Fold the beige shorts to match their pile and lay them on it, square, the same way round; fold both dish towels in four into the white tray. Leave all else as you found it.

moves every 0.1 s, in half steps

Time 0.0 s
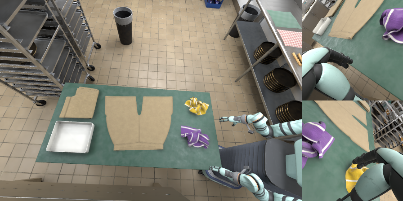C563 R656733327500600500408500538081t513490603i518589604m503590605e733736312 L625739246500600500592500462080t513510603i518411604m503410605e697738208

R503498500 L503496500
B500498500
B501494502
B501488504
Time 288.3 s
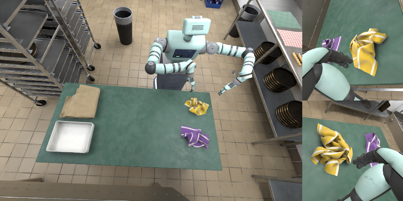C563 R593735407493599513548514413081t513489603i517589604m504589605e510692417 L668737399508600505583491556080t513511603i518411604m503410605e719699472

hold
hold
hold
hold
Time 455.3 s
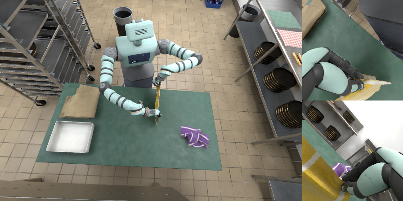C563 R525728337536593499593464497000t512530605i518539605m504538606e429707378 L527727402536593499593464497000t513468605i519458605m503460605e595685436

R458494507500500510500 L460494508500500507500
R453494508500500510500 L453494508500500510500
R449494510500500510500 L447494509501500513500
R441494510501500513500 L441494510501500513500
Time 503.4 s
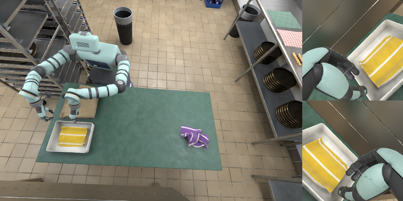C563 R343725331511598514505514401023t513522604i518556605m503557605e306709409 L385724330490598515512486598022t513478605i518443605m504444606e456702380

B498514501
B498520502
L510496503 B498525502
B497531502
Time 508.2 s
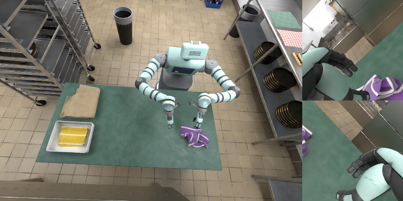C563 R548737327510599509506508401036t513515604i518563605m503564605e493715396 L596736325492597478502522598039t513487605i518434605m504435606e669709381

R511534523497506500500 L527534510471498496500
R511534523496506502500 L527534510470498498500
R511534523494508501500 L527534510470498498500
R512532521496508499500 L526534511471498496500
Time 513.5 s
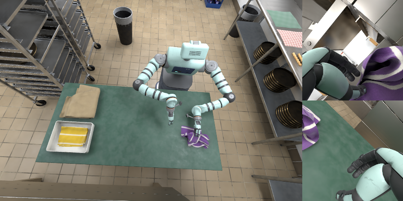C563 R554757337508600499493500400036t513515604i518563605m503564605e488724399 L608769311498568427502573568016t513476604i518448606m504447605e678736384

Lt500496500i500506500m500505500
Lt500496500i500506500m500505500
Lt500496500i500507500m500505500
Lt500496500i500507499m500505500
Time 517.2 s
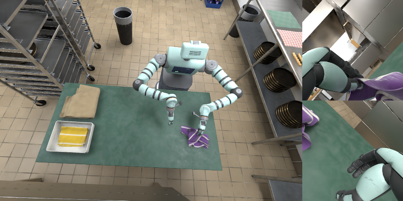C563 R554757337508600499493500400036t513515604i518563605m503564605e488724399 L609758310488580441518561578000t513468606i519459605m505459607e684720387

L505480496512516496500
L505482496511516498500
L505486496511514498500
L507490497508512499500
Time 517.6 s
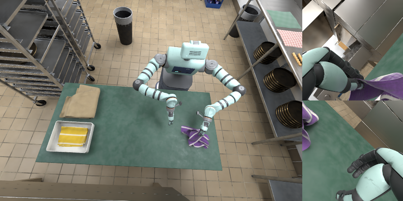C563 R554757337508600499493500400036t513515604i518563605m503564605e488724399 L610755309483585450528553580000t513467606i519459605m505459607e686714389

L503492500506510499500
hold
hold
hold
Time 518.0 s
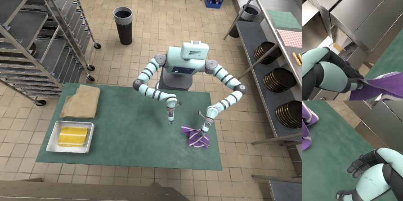C563 R554757337508600499493500400036t513515604i518563605m503564605e488724399 L611755308481586453532551580000t513467606i519459605m505459607e687712389

hold
hold
R508500499t500503500i500498500m500499500 L498496499501504498500
R518502496t500507499i500495499m500498499 L498496496502506497500
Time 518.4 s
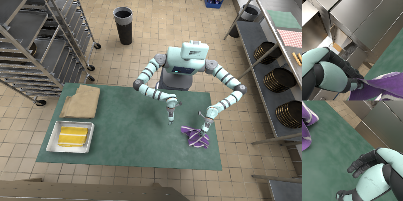C563 R554757337508600499493500400036t513515604i518563605m503564605e488724399 L611755308481586453532551580000t513467606i519459605m505459607e687712389

R523504492500502500500t500503500i500498500m500499500 L497498493504508498500
R529506491t500499500i500501500m500499500 L496498492504510498500
R531508490500502500500 L494498491504512498500
R534508490499502502500i500501500 L494500491504512498500
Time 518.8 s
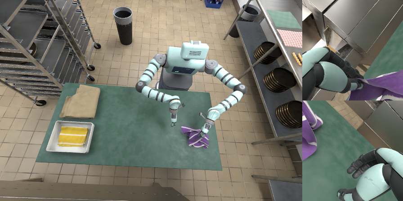C563 R561759335508600500492500400032t513517604i518562605m503562605e494725395 L610755306479588457540547579000t513467606i519459605m505459607e685710389

R535510488499502502500 L493498490504512498500
R536512487500502500500 L494498488504512498500
R539512486500502500500 L493498490505514496500
R541512487499502502500 L491498489505516496500e458458490
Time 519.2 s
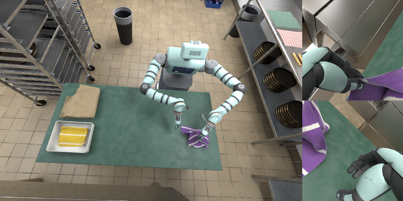C563 R568762332507600500490501400033t513516604i518562605m503562605e503727391 L608755303477590462547544576000t513467606i519460605m505459607e680706387

R538512488499502502500 L487502491505516496500e440446487
R535514488499504502500 L490500490504512498500
R534514490 L494498488504510498500
R533510492499502502500 L498492489502512497500
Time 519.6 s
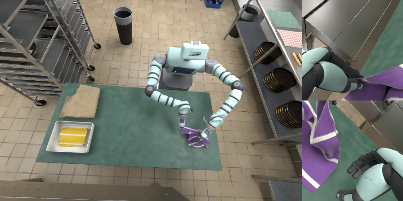C563 R578766328506600500488500401033t513516604i518562605m503562605e512728388 L606757300474592469557540572000t512467606i519460605m505459607e666692385

R529512494500502503500 L500488490501510496500e430474494
R527510493 L496496495502508497500e458502490
R525508493499502502500 L498502496504508498500e469512488
R519508494 L498502496504508498500
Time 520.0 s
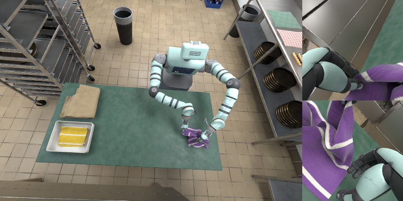C563 R583769326504600500487501401033t513516604i518562605m503562605e520729387 L606755298474592471562538568000t512467606i519460605m505459607e656689385

R508502499
R502498504
hold
hold
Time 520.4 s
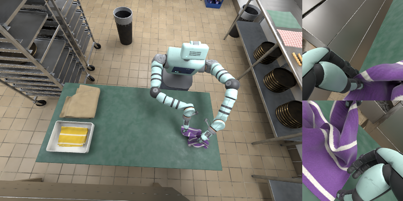C563 R586770325504600500486500401033t513516604i518562605m503562605e522730387 L605756297474593473565537567000t512467606i519460605m505459607e655689384

hold
hold
L498498503
hold
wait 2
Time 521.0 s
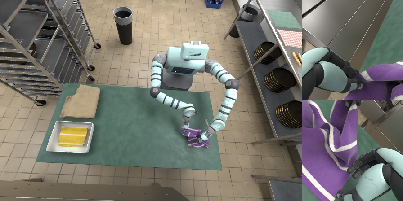C563 R585770325504600500486500401033t513516604i518562605m503562605e522730387 L605756297474593473564537567000t512467606i519460605m505459607e654689384

R499502502
R502508501499502502500
R503512500500502503500
R506516499500502503500
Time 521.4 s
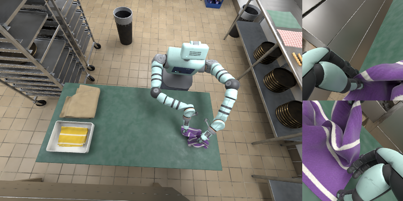C563 R586772325502600500486500401033t513516604i518562605m503562605e523731387 L605756297474593473564537567000t512467606i519460605m505459607e654689384

R506518499500502503500
R504516501
R504514501499500502500
R502510501499500502500
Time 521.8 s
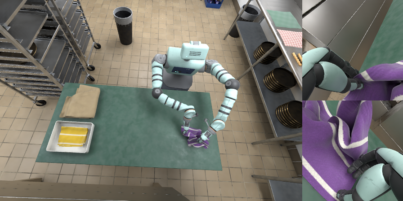C563 R587777324500600500485500401033t513516604i518562605m503562605e526733387 L605756297474593473564537567000t512467606i519460605m505459607e654689384

R500504503
hold
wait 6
R499498502
R499500502
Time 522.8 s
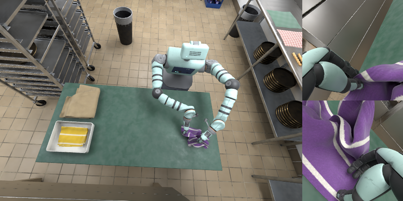C563 R587778324500600500485500401033t513516604i518562605m503562605e526733387 L605756297474593473564537567000t512467606i519460605m505459607e654689384

R498502503
hold
R499500502
R499500502
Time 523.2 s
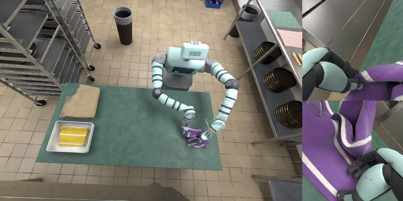C563 R587779324500600500485500401033t513516604i518562605m503562605e526734387 L605756297474593473564537567000t512467606i519460605m505459607e654689384

R499500504
R499500504
R499502502
hold
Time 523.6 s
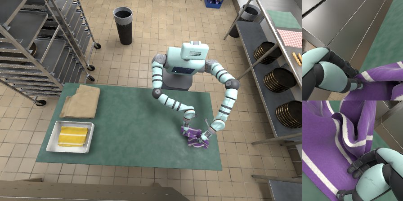C563 R587779324500600500485500401033t513516604i518562605m503562605e526734387 L605756297474593473564537567000t512467606i519460605m505459607e654689384

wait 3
Rt500501500
Rt500505500i500496500m500496500
R498500499
R498500496i500495500m500496500
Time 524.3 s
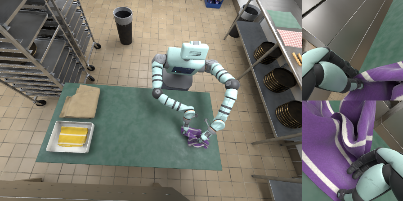C563 R587779324500600500485500401030t513518604i518560605m503560605e527734387 L605756297474593473564537567000t512467606i519460605m505459607e654689384

R498500496499500502500t500504500i500495500m500496500
R497500498497500500500t500504500i500496500m500496500
R497500498497500500500i500496500m500496500
R498500496494500501500t500504500i500495500m500496500
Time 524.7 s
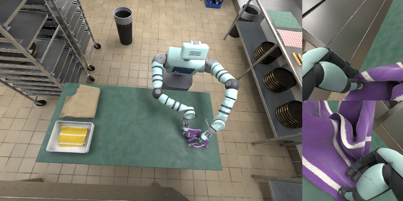C563 R587779323500600499485499401020t513522604i518554605m503555605e527734387 L605756297474593473564537567000t512467606i519460605m505459607e654689384

R498502496t500504500m500496500
R498502496494500501500t500504500i500495500m500496500
R498500496494500501500t500504500i500495500m500496500
R497500498494500501500t500504500i500495500m500496500
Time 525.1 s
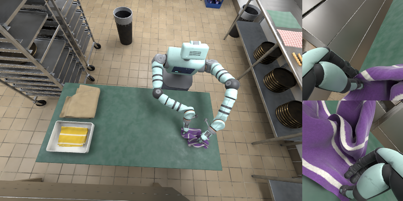C563 R587779321499600495485495401013t512525604i518550605m503551605e527735387 L605756297474593473564537567000t512467606i519460605m505459607e654689384

Rt501504500i500495500m500496500
R499502502t500504500i500495500m500496500
Rt500504500i500495499m500496500
Rt500504500i500494499m500495500
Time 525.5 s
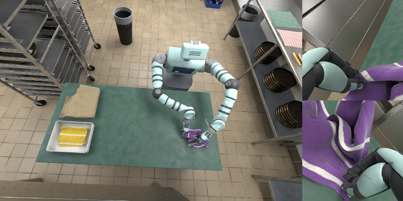C563 R587779321499600493485493401003t512530604i518543606m503546605e527735387 L605756297474593473564537567000t512467606i519460605m505459607e654689384

Rt500505500i500495499m500495500
Rm500495500
Rt501501500m500494500
Rt501506498i499495498m501497498
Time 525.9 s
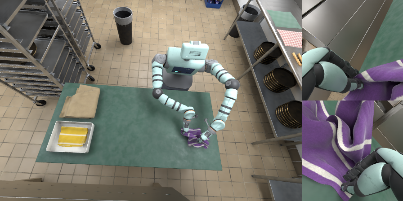C563 R587779321499600493485493401000t512530605i519542605m503544606e527735387 L605756297474593473564537567000t512467606i519460605m505459607e654689384

R498502503t502514495i498490496m501494497
Rt502522492i497486494m501493496
Rt503523491i497485493m501491495
hold
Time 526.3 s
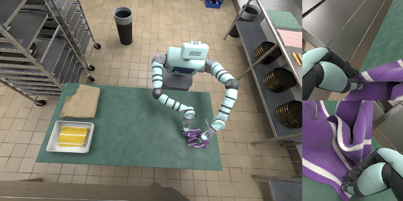C563 R587779321499600493485493401000t513530605i519540605m504543606e527735387 L605756297474593473564537567000t512467606i519460605m505459607e654689384

hold
Rt502523491
R499498502
R499494502
R498488503
R498482503498498499500i497487494m500492496
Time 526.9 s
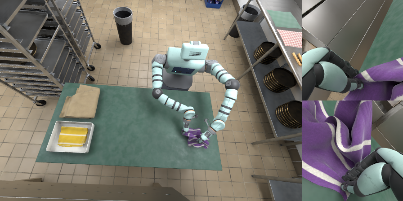C563 R587778321499600493485493401000t513531605i519540605m504542605e527734387 L605756297474593474564537567000t512467606i519460605m505459607e654689384

R498478503
R498478503
R498480503
R498482503500498500500
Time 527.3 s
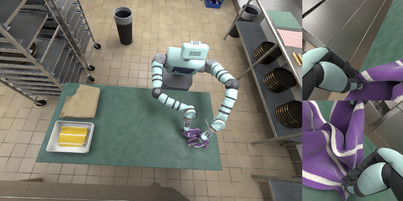C563 R586774321499600493486493401000t512531605i517540605m503541605e526732387 L605756297474593473564537567000t512467606i519460605m505459607e654689384

R498488503
hold
hold
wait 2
R494492505500496500500 L501498508497496500500e513512495
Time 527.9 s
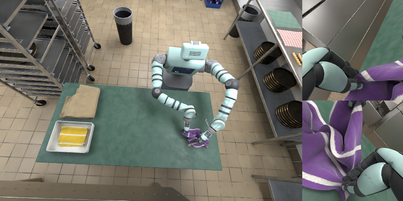C563 R586773321499600493487493401000t512531605i517540605m503541605e525732387 L605756297474593473564537567000t512467606i519460605m505459607e654689384

R489488509500492503500 L502498511496492502500e534514500
R486486512500488503500 L502496514496488502500
R484482513499486502500 L501494516496488502500
R484484513500486503500 L499502519497488505500
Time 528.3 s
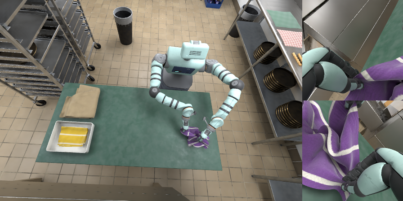C563 R584771323498600492495492400000t512531605i517540605m503541605e520731388 L606756299475592469559540571000t512467606i519460605m505459607e664691385

R482480512500486503500 L500498517495486504500
R482478512500484503500 L502494518496486502500
R481476513499482504500 L503488520493484503500e548558505
R478474517499482504500 L502484518492482504500e538558502
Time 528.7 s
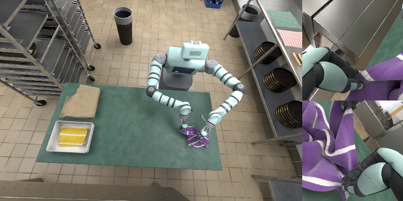C563 R579766325496600492509492401000t512531605i517540605m503541605e514729388 L607755303478590462548544576000t513467606i519460605m505459607e678704386

R478472517500482503500 L500484517492482504500
R477468515500480503500 L498486516492482504500
R477468515499480504500 L498486516492482504500
R478466517499480504500 L497486518492482504500
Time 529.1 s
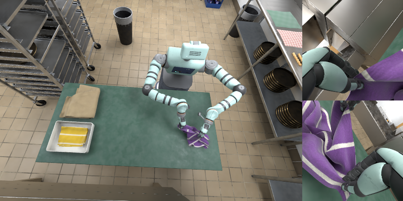C563 R574760328495599491524492403000t512531605i517540605m503541605e506727390 L607752306481586454535550579000t513467606i519460605m505459607e683711387

R478464517501478506500 L496484517492484504500
R477462518498480506500 L495480514
R477460518497482505500 L495478514500500500500
R477458518497484505500 L495474514503504500500
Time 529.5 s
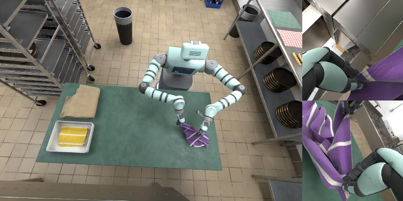C563 R570753331492599488537492408000t511531605i517540605m503541605e499723393 L607749308482585451530553579000t513467606i519460605m505459607e684711388

R477454518495484507500 L492472514503506500500i497514493
R477452518495482507500 L492466514501506498500
R477452518495482507500 L492462514501506498500
R476448517495484507500 L490458515501506498500
